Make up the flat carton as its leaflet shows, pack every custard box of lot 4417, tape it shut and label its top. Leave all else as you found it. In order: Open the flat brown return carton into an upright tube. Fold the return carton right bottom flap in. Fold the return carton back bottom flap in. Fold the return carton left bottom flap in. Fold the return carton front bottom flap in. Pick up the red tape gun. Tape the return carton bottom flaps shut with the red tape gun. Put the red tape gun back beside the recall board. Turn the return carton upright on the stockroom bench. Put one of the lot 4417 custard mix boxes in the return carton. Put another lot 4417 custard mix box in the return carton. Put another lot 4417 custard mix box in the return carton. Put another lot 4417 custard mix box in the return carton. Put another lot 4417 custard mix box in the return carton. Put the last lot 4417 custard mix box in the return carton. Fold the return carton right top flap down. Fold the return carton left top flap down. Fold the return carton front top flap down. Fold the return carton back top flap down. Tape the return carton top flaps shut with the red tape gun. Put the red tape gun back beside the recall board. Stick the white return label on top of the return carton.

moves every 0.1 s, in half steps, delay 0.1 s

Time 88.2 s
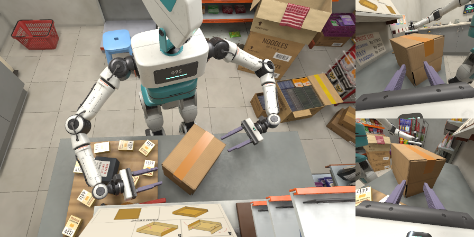C563 R480750307589529536538499407060e391710350 L560749343411526462461500592060e619720442

hold
R500498500
hold
R504500502 L496500498
R515500506e504514502 L486500492
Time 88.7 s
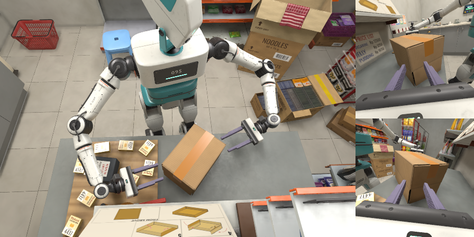C563 R480749308589526537538500408060e391711350 L560749343411526462461500592060e619720442

R526500511e506520502 L475500487
R530502511e507520503 L471500485
R528500510501500498500e510520502 L472500488500502500500
R522500510e509516500 L478500490
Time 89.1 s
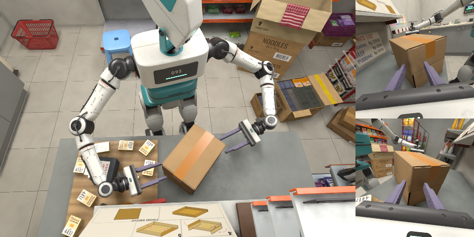C563 R485749311589526537539500408060e393716351 L555749340411526463461500592060e618722439

R515500506e504510502 L484500491
R511500505e504508502 L487500494
R509500504e504508502 L491500496
Re504506500
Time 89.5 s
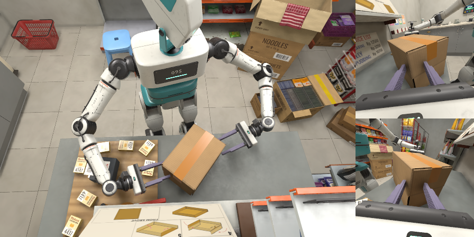C563 R488749311590526536538500407060e393717352 L552749339411526463462500593061e617722438

R508496508 L494496498
R508482508 L494482498
R506466507504496502500 L494464498502498501500
R506454507514496504500 L493454497512498507500
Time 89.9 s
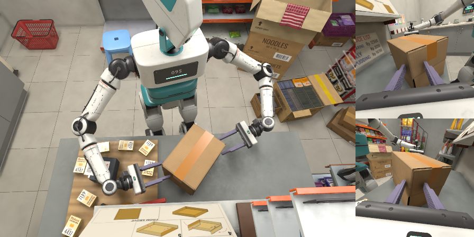C563 R488747311590526536537500407060e392716352 L552747339411526464462500593061e618721438

R506450507525496507500 L493450497522498514500
R508448506537496510500 L493448497532496521500
R507450503546496514500e528496480 L493448497541494526500
R507456503555498513500e536512483 L492456499547492531500
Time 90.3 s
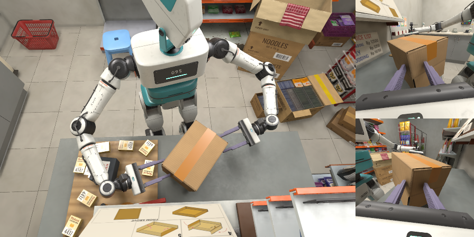C563 R488736311588523542537523410061e395714348 L551736339408523467462477590061e619718435

R507464503558498512500e535516489 L492464499550490535500
R507472503559500515500e534518491 L492472499550490535500
R507478503558500517500e529516493 L493482497551490533500e489522504
R507490503559502515500e522520499 L492492499551488533500e482542512
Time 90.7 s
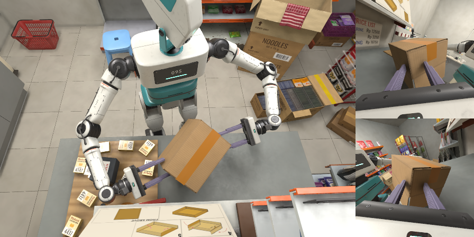C563 R488730310587513548531563428061e401717347 L551729339406512468468438572060e619719436

R507500503559504515500e515522505 L490502498551486533500e480546522
R507506503558506517500e509526508 L490510498551484533500e478542525
R507510503557508518500e506532516 L490516498551484533500e476540531
R508514501557510520500e498532521 L492518499552482531500e480532537
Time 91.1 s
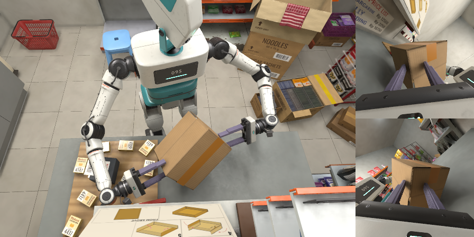C563 R489731309589503546517591461061e403722349 L550730339408502461482410539060e614728441

R506514501555512519500e492530523 L491520500553480529500e487522540
R506514501554510521500e489522521 L491520500553480528500e490514539
R506512501555510524500e488516519 L494518499553482528500e496502533
R506510501554510526500e485508515 L494516499554484526500
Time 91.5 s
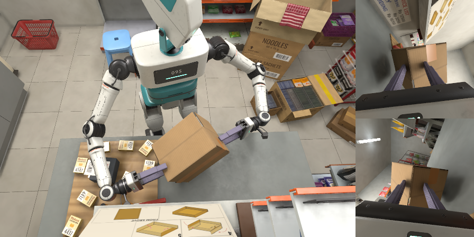C563 R488735308592501539498600500060e400727353 L549733339414500449500400499061e612731450

R506510501553510528500 L491516500554482526500e512478527
R506510501550512530500 L490516502557482525500e516472524
R507510499549512532500 L492518503558482523500
R507514499550512535500 L492522503557484520500
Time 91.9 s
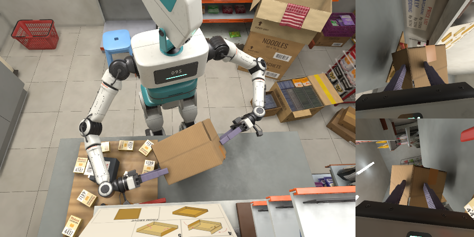C563 R488738307594511532475587543061e394724355 L549737339422509438524413456061e616724455

R507520499550510535500 L490526502557486518500
R507524499548510536500 L490530502559488519500
R507532499544510539500 L490538502560488517500
R507540499542506538500 L492546503556490516500
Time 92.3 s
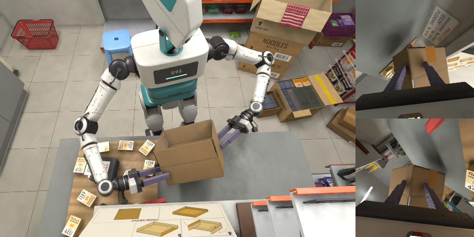C563 R488743306592525531460561569061e393719352 L549742340426523437540439431061e621713452

R509546500543504536500 L491550505554494517500
R509552500541504535500 L492558503553496519500
R509556500538502532500 L490558502549498517500
R509554500532502527500 L490556502539500515500
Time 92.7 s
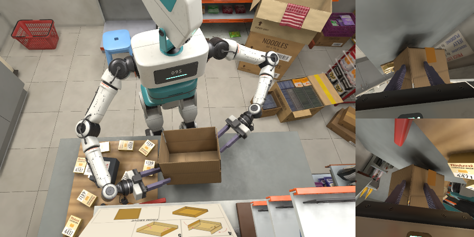C563 R487754306584539539450524583061e402717346 L548754340426538444550476417061e622712446

R508548501526502520500 L491550500529502513500
R507536503519502512500 L491540500521502511500
R507528503512500507500 L491528500514502508500
R507522503 L490522502
